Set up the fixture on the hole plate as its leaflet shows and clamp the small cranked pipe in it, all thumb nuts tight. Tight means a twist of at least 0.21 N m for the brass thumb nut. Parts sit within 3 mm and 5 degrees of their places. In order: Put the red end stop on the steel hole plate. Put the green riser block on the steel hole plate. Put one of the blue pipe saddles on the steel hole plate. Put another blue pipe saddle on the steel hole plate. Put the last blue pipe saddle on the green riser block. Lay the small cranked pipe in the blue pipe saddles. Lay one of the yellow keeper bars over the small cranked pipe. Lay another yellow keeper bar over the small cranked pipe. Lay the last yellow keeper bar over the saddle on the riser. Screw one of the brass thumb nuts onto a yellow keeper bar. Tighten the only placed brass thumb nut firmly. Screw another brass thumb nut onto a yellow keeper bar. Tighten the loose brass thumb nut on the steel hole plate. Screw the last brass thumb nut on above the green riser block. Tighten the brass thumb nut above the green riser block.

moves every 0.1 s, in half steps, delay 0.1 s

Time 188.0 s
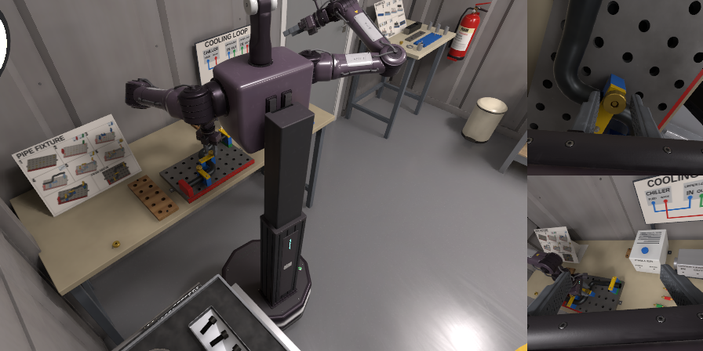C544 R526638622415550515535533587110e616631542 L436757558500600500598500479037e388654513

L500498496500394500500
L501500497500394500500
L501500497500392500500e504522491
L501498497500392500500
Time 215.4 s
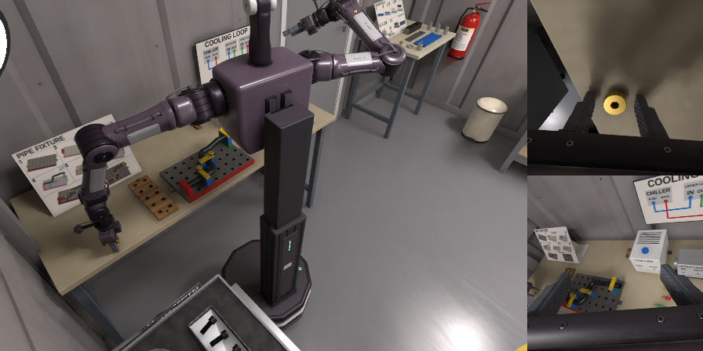C544 R526638622415550515535533587110e616630542 L354778440500600500467500594046e386640431

hold
hold
hold
hold
L506482517501492502500
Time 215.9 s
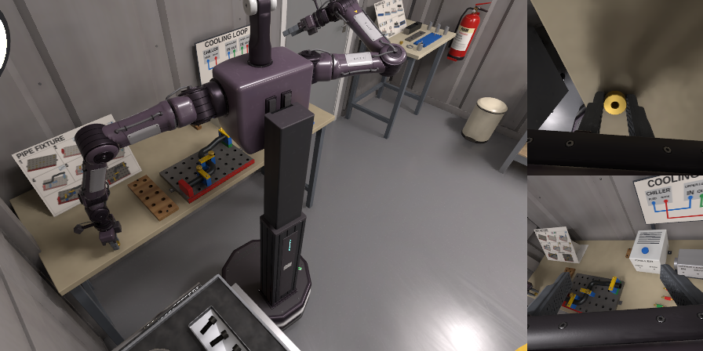C544 R526638622415550515535533587110e616630542 L354778440501600500467500594026e386640431

L510466538501484502500
L518462565500482500500
L524462586499480498500
L528466599500480500500
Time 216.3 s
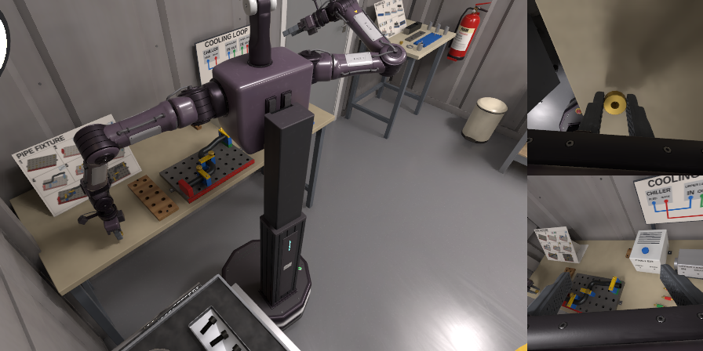C544 R526638621415550515535533587110e616630542 L357771451500600500456500590026e388637428

L530470602500482500500
L531474601500482500500
L531474601500482500500
L534476597500482500500
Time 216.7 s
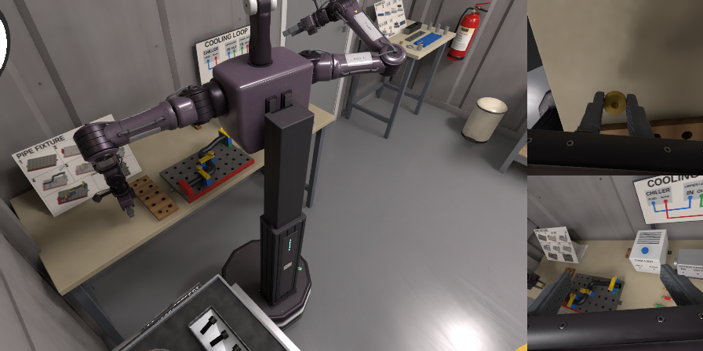C544 R526638622415550515535533587110e616630542 L364764476500600500442500581026e386638431

L536478598500480500500
L539478598500480500500
L539478598500482500500
L541480597502482499500
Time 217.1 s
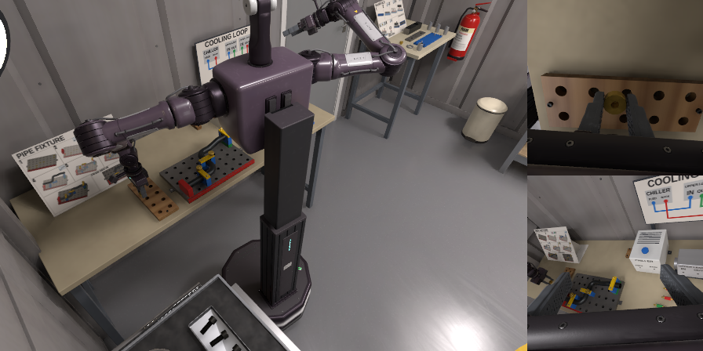C544 R526638622415550515535533587110e616630542 L371760496499600500432500573026e382641439

L543480596502482499500
L547480596500482500500
L549482595500480500500
L549482592500480500500
